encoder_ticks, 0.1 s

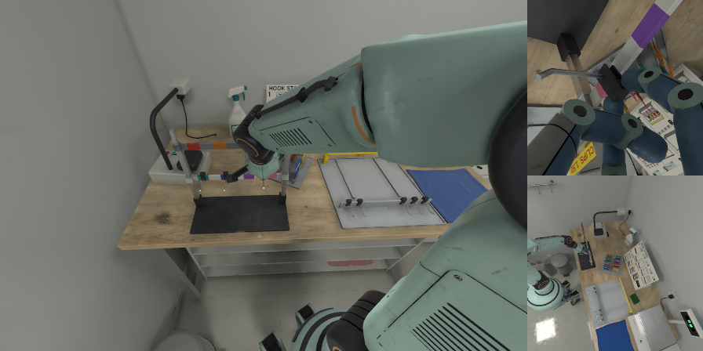R joints -2 -9 125 -30 36 51, 411 -55 209, 39 -27 -88, 79 -39 48, 24, tips 0 29 102, 14 7 148, -14 6 148. Torso joints 256. Base. Camera 43 167 626, 60 -37 -71, -52 -85 0
2020,1945,3467,1704,2455,2630,24,0,29,102,14,7,148,-14,6,148,256,0,0,2048

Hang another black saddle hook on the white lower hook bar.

1980,1975,3450,1609,2416,2768,9,0,29,102,6,5,145,-6,5,145,256,0,0,2048
